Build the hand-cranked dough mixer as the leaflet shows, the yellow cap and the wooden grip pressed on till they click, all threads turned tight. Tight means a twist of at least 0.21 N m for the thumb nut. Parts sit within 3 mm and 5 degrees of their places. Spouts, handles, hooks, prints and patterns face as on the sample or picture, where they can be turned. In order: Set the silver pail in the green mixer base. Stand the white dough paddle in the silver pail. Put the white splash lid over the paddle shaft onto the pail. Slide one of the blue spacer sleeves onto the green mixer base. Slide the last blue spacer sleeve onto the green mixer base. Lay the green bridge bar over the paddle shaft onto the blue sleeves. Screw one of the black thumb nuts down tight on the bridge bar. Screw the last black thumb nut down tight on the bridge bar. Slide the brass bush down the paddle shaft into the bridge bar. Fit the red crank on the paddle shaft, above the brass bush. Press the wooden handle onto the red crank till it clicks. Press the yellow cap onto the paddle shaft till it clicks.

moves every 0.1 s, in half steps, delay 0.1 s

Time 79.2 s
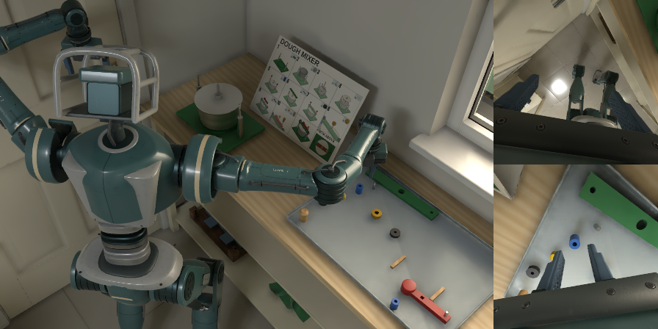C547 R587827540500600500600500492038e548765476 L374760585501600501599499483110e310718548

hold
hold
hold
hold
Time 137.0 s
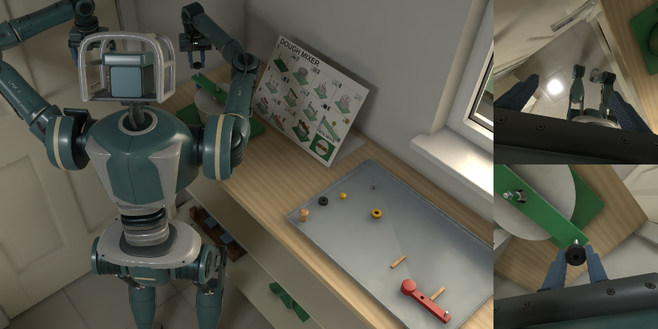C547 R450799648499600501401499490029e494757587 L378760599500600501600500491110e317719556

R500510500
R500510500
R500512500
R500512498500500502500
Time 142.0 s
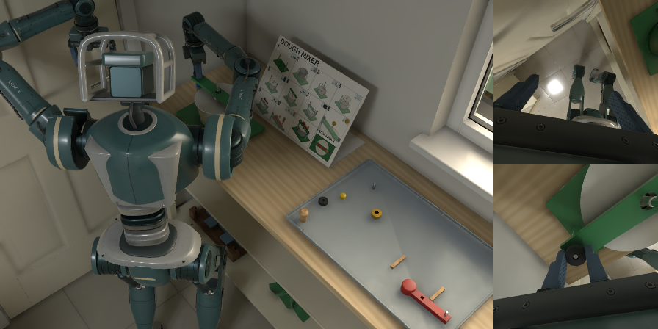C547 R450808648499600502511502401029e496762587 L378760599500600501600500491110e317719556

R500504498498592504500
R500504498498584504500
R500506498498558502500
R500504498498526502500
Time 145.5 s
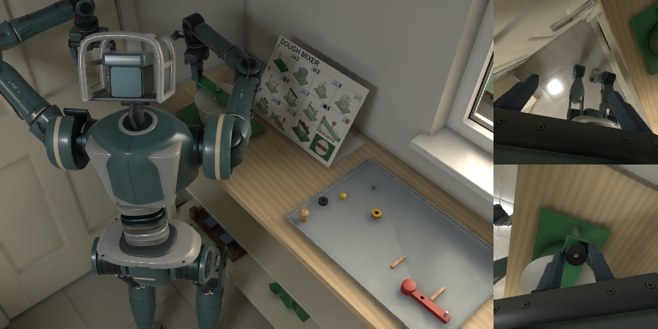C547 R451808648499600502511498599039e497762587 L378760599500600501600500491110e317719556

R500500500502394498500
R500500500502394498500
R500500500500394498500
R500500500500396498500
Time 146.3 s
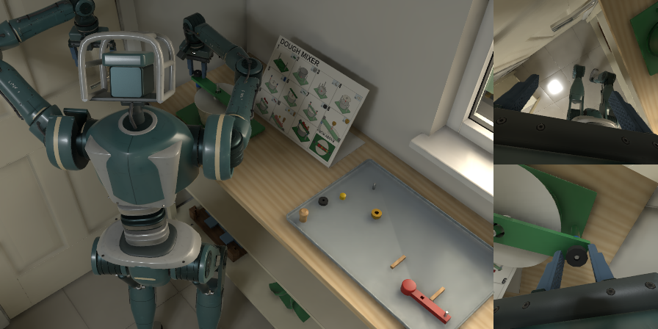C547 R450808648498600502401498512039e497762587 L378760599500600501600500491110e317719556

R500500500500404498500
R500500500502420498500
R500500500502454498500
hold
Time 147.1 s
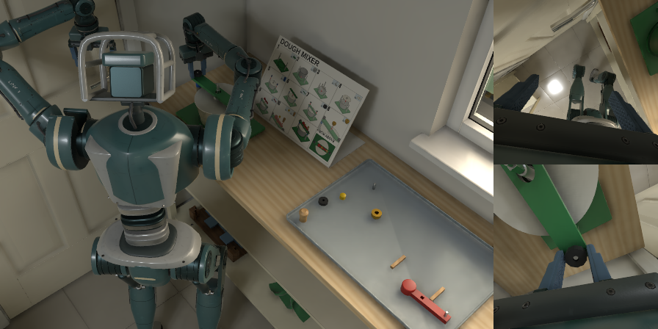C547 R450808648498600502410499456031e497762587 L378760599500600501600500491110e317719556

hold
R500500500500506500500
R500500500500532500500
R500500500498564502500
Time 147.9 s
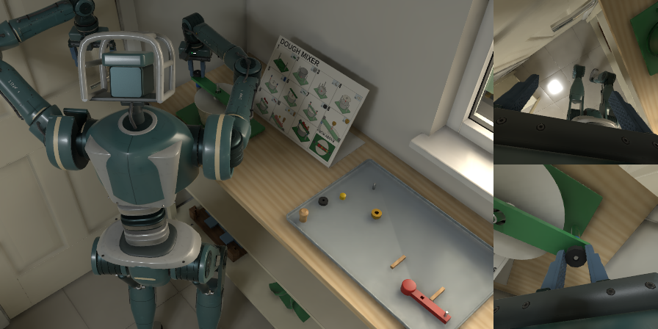C547 R450808648499600502406499534030e496761587 L378760599500600501600500491110e317719556

R502500500500604504500
R502500500500604504500
R502500500500606504500
R504500500500606504500
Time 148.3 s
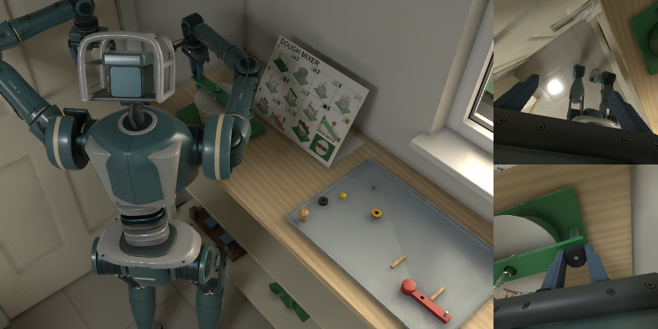C547 R450808648500600502456498590030e496761587 L377760599500600501600500491110e317719556

R504500500500608504500
R504500500500608504500
R504500498500604504500
R504500498500604502500
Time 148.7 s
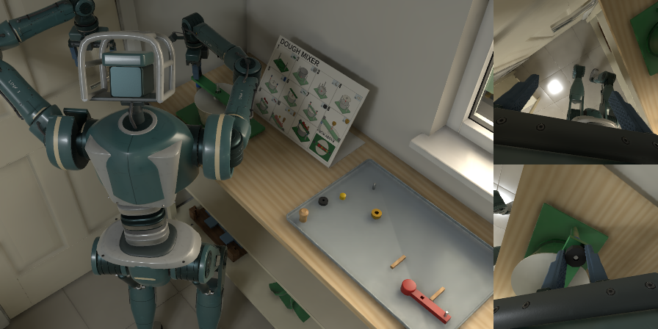C547 R450808648500600502532498595029e496761587 L378760599500600501600500491110e317719556

R504500498498606502500
R504500498498608502500
R504500498498606502500
R502500496498606502500
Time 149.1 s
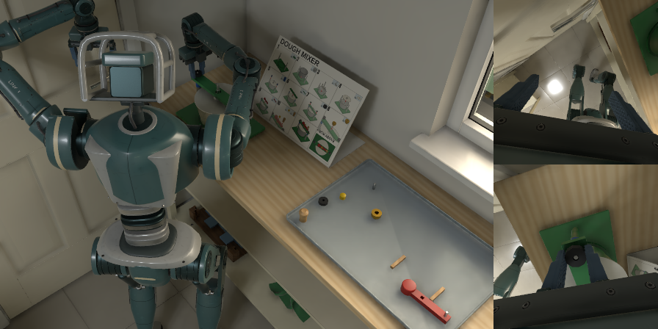C547 R450808648500600502590499544029e496761587 L378760599500600501600500491110e317719556

R502500496498606504500
R502500496498606504500
R502500496498604504500
R502500496498606504500
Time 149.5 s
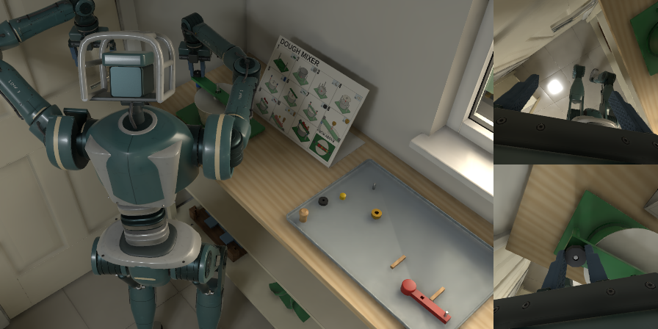C547 R450808648501600502597500478029e496761587 L378760599500600501600500491110e317719556

R502500496498606504500
R502498496499606506500
R500498496499606506500
R500498496499606506500
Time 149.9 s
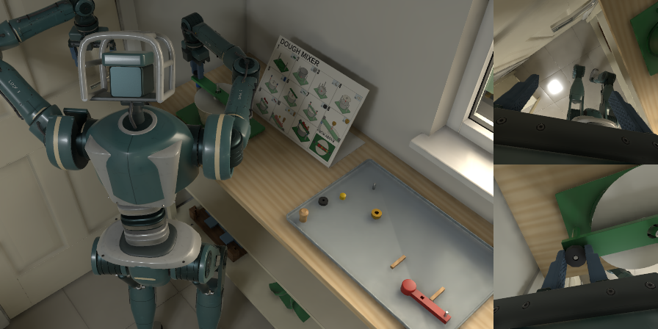C547 R450809648501600501545501411029e495762587 L378761599500600501600500491110e317719556

R500498496499604506500
R500498498500604504500
R500498498500594504500
R500498498500580504500
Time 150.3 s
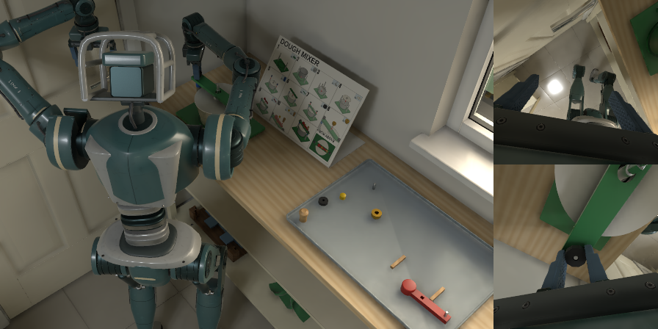C547 R450809648500600501472501404029e495762587 L378760599500600501600500491110e317719556

R500498498500546502500
R500498498500518502500
hold
hold
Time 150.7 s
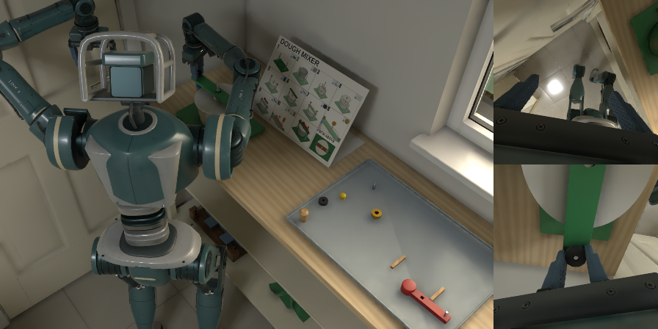C547 R450809648499600501452500412029e496762587 L378760599500600501600500491110e317719556

R500498498500498502510
hold
hold
R500502500
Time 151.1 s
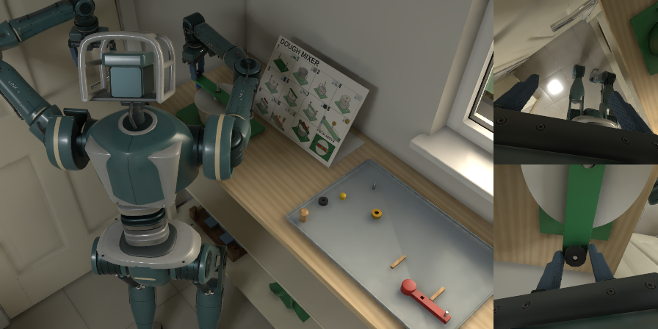C547 R450808647498600501453500412039e496762587 L378760599500600501600500491110e317719556

R500502500500494500500
R500500500500466500500
R500500500500434498500
R500500500502410498500
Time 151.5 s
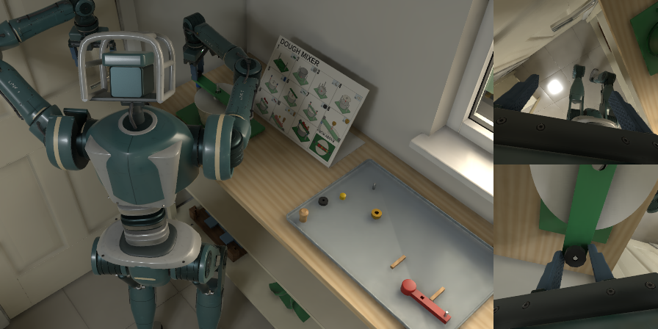C547 R450808648499600501476500403039e496762587 L378760599500600501600500491110e317719556

R500500500502400498500
R500500500500394498500
R500500500500392498500
R500500500502390500500
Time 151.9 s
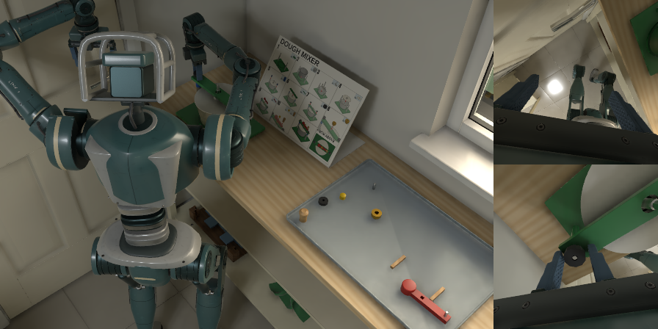C547 R450809647499600500550501414039e495762587 L378760599500600501600500491110e317719556

R502500500502390500500
R500500500500390498500
R500500500500392498500
R500498500502392498500
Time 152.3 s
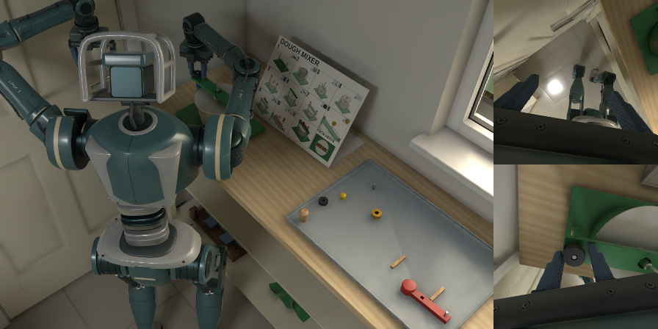C547 R450809647499600500597501477039e495762587 L378760599500600501600500491110e317719556

R502500500502392498500
R500500500502392498500
R498500500500392500500
R500500500500392498500
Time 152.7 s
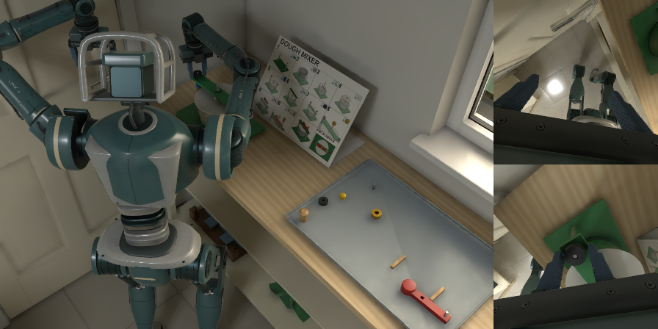C547 R450808647500600501585500553039e496762587 L378760599500600501600500491110e317719556

R500500500500390498500
R500500500502390498500
R500500500502392500500
R500500500500392500500
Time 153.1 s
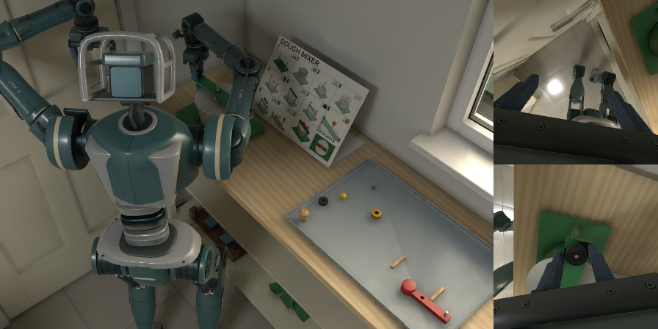C547 R450808647500600502520498598039e496761587 L378760599500600501600500491110e317719556

R500500500500392498500
R500500500502390498500
R500500500502392498500
R500500500500392498500
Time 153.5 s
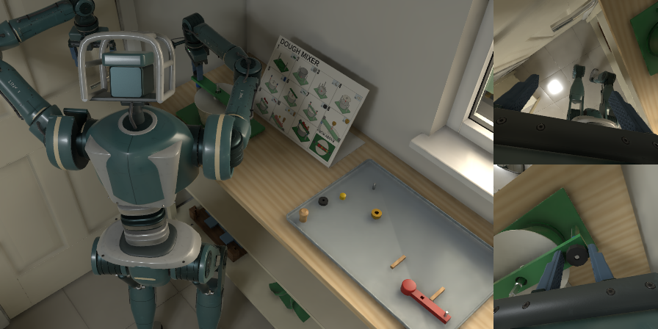C547 R451808647500600502443498582039e497761587 L378760599500600501600500491110e317719556

R498500500500392498500
R498500500500402498500
R500500500500418500500
R500500500500450500500
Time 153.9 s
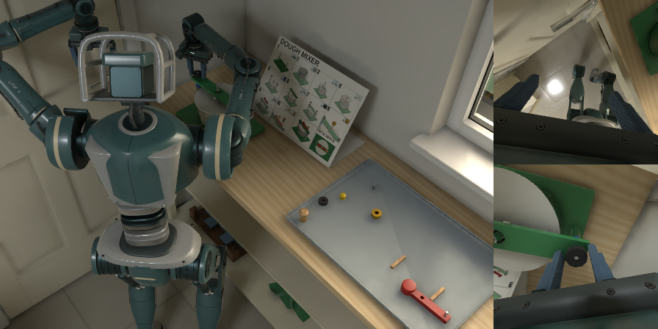C547 R450808647499600501405499532039e496761587 L378760599500600501600500491110e317719556

hold
R500500500
R500500500500500500461
hold
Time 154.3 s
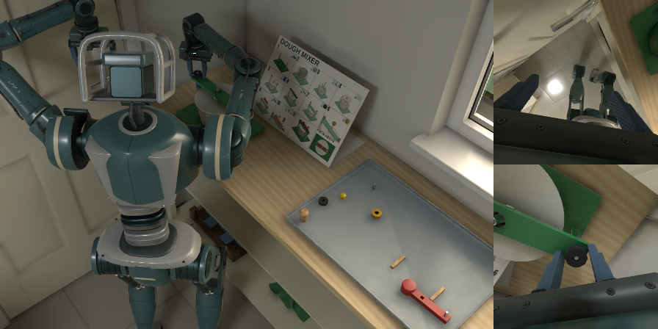C547 R450808647499600501402499517038e496761587 L378760599500600501600500491110e317719556

hold
hold
R502500500500506500500
R502500500500534500500
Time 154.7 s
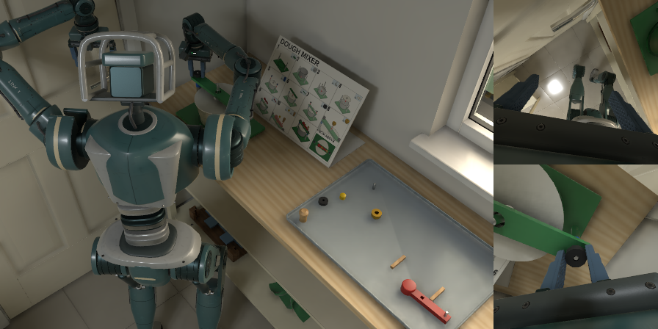C547 R450808648499600501402498519031e496762587 L378760599500600501600500491110e317719556

R502500500500566500500
R502500500500590500500
R502500500498604502500
R502500500498610502500
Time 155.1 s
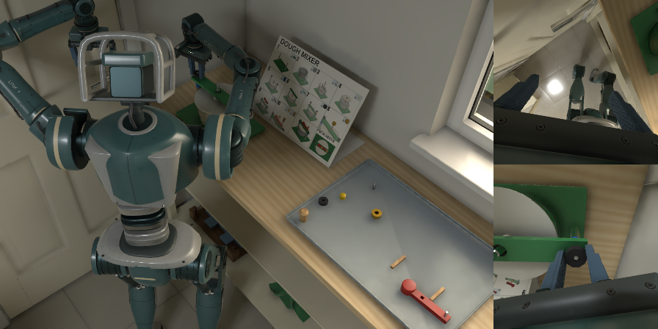C547 R450808648500600502430499571031e496761587 L378760599500600501600500491110e317719556

R504500500500610502500
R504500500500610502500
R504500500500610502500
R504500498500612502500
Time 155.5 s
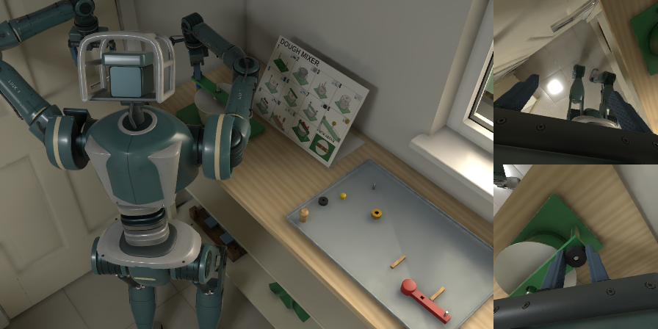C547 R450809648500600501502499600031e495761587 L377760599500600501600500491110e317719556

R504500498500612502500
R504500498498610502500
R504500496498610502500
R504500496498610502500
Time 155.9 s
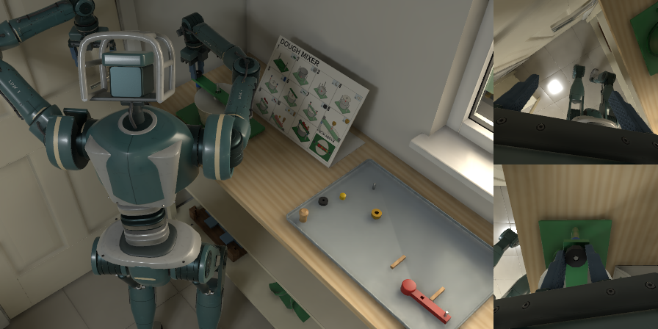C547 R450809648500600501574499567031e495761587 L378760599500600501600500491110e317719556

R504500496498610502500
R504500496496608502500
R503500494496610502500
R501500494496610502500
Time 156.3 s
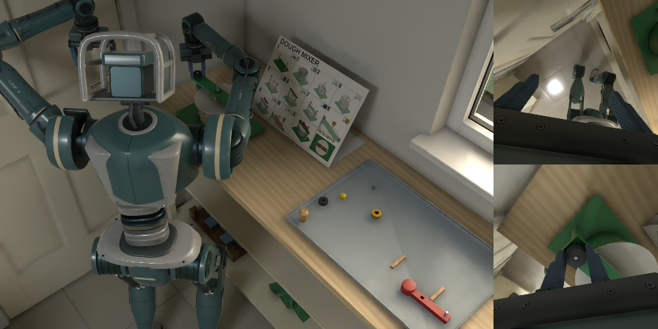C547 R450809648500600501600500494031e495761587 L378760599500600501600500491110e317719556

R501500494498610502500
R501500494498610504500
R499500494498610504500
R500500496498610504500
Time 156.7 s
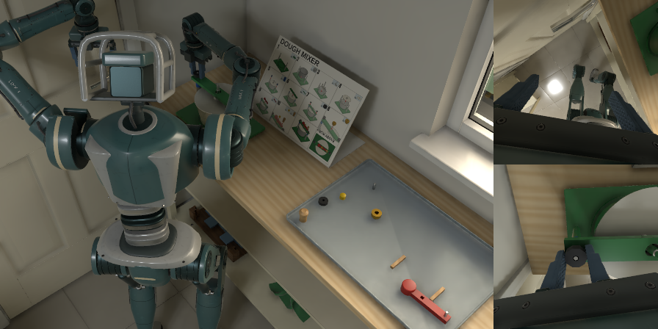C547 R450809648500600501565501424031e496762587 L378761599500600501600500491110e317719556

R500500496498610504500
R500500496498610504500
R500500496498608504500
R500500496498600502500
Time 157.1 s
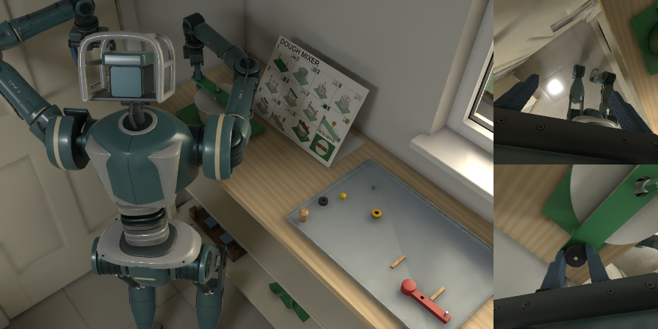C547 R450809648499600501491501400031e496762587 L378760599500600501600500491110e317719556

R500500498498584502500
R500500498500550502500
R500500498500518500500
hold
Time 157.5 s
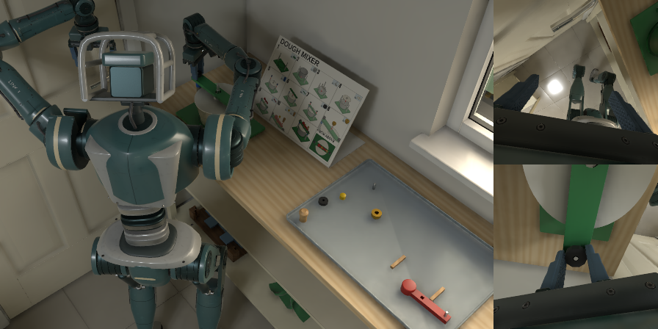C547 R450809648499600501453501412031e496762587 L378760599500600501600500491110e317719556

hold
R500500498498500500510
R500500498498500500508
hold
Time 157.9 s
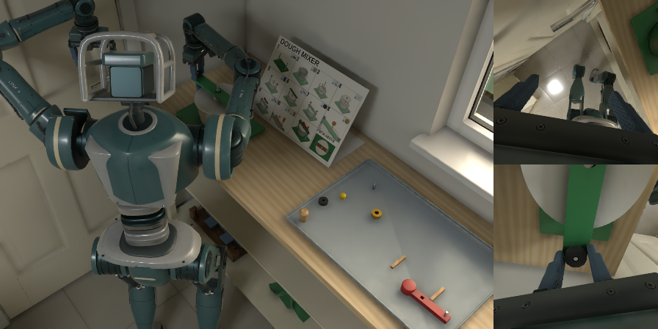C547 R451809648499600501452500412039e496762587 L378760599500600501600500491110e317719556

hold
R500500500500494500500
R500500500502466500500
R500500500502434500500
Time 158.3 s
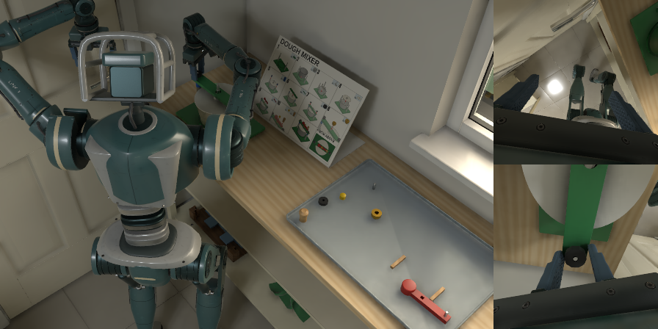C547 R450809647498600501462500408039e496762587 L378760599500600501600500491110e317719556

R500500500502410498500
R500500500502398498500
R500500500502394498500
R500500500502392498500
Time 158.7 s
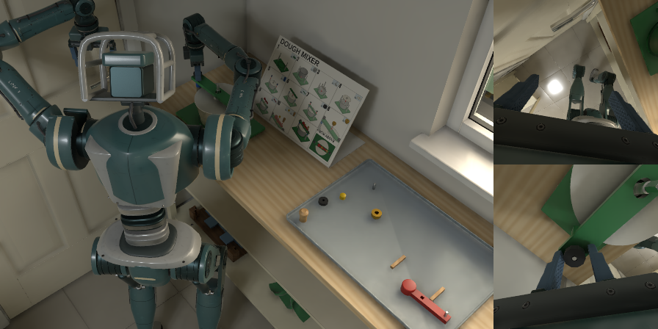C547 R450809647499600501532502405039e497762587 L378760599500600501600500491110e317719556

R500500500502390498500
R500500500502390498500
R500500502502390498500
R500500502502392498500
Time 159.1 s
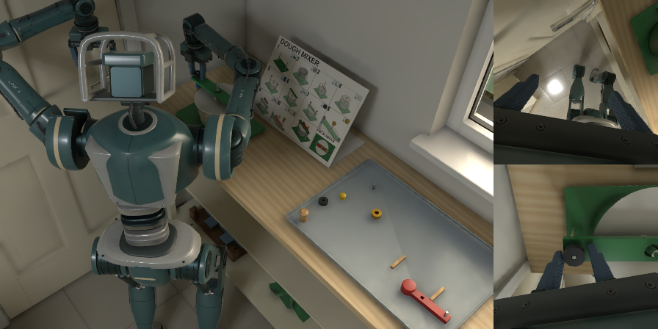C547 R450809647499600501591502458039e497762587 L378760599500600501600500491110e317719556

R500500500502392498500
R500500500502390496500
R500500500502392496500
R500500500500390498500
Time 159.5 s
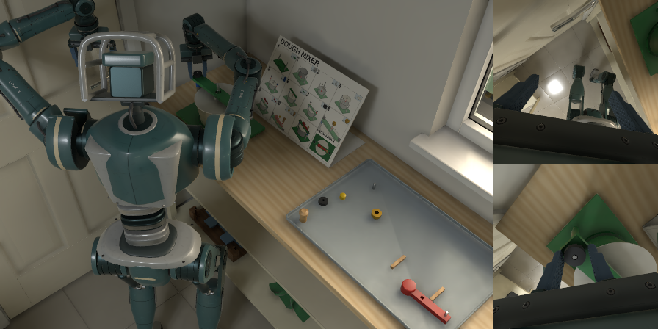C547 R450809648500600502593500536039e496762587 L378760599500600501600500491110e317719556

R500500500500392498500
R500500500502392498500
R500500500502392498500
R500500500500392498500
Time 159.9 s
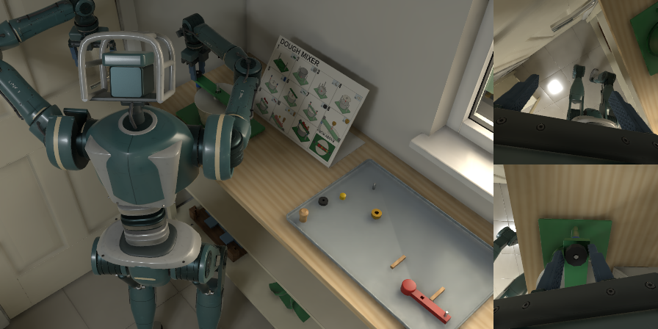C547 R450809648499600502548498588039e496762587 L378760599500600501600500491110e317719556

R500500500500390498500
R500500500502390498500
R500500500502392500500
R500500500500392498500
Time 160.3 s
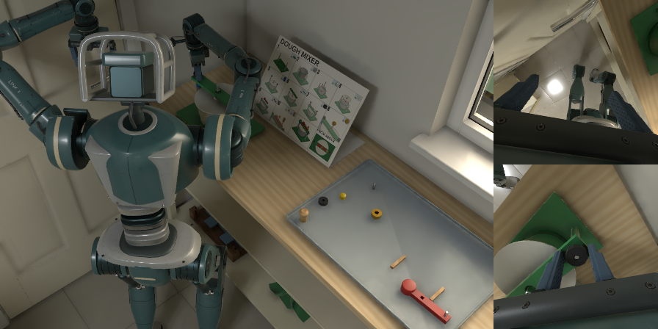C547 R450809648499600502461497592039e497762587 L378760599500600501600500491110e317719556

R500500500500392498500
R498500500502394498500
R500500500502402498500
R500500500502418498500
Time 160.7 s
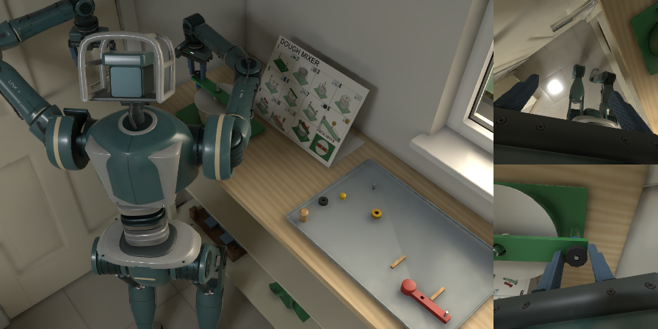C547 R450809648499600502408498539039e497762587 L378760599500600501600500491110e317719556

R500500500500450500500
hold
hold
R500500500500500500461
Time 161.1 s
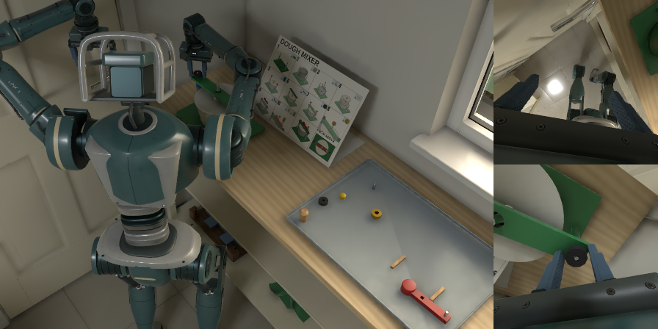C547 R450809648498600502402498517039e497762587 L378760599500600501600500491110e317719556

hold
hold
hold
R502500500500506500500
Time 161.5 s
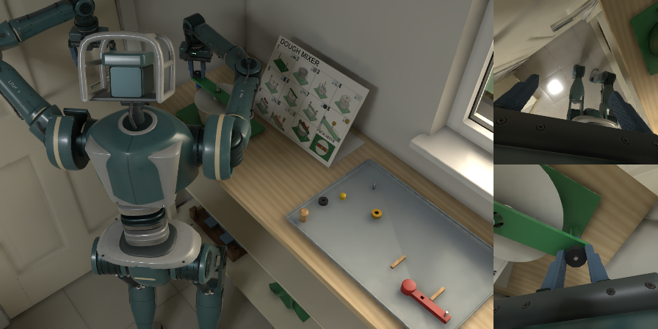C547 R450809648498600502402498517030e497762587 L378760599500600501600500491110e317719556

R502500500500534500500
R502500500500566500500
R502500500498590502500
R502500500498604502500
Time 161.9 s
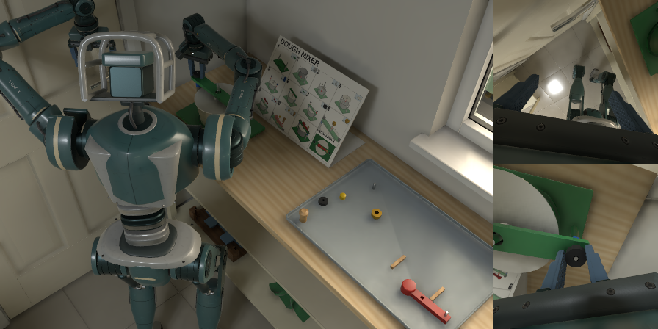C547 R450809648498600502417498556030e497762587 L378760599500600501600500491110e317719556

R502500500498610502500
R502500500498610502500
R504500500498610502500
R504500498498610502500
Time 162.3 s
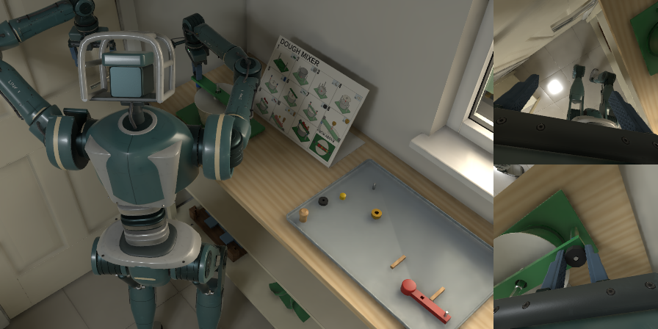C547 R450809648498600502482498598030e496762587 L378760599500600501600500491110e317719556

R504500498498612502500
R504502498498610500500
R502502498498610500500
R502502498498610502500
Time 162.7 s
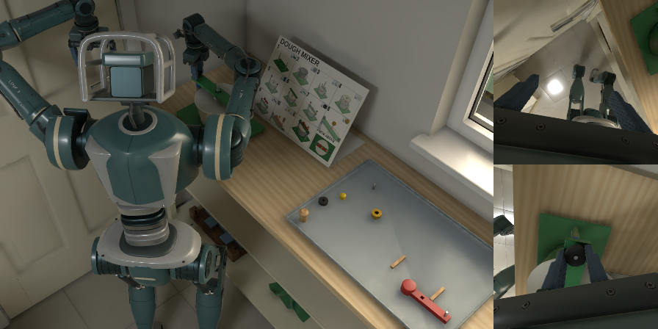C547 R450809648499600502559499581029e496762587 L378760599500600501600500491110e317719556

R502502498498610502500
R502502498498610502500
R502502498498610504500
R502502498498610504500
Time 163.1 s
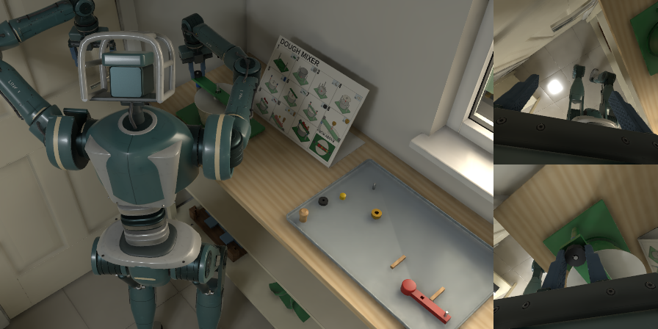C547 R450809648500600502599499514029e496761587 L378760599500600501600500491110e317719556

R502502498498610504500
R502502498498610504500
R502502498499610506500
R502502498499610506500
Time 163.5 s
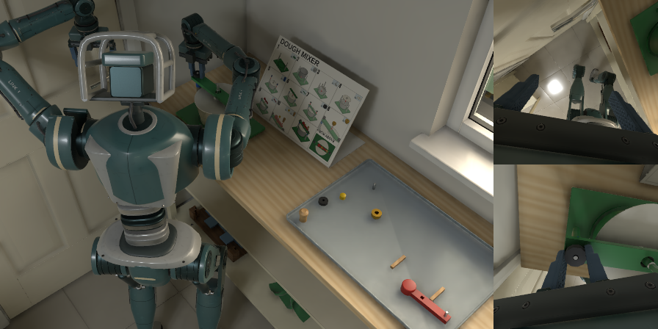C547 R450809648500600501579501438029e496761587 L378760599500600501600500491110e317719556

R502502498498610504500
R502502498498610504500
R502500498498610502500e502510500
R502500498498608502500
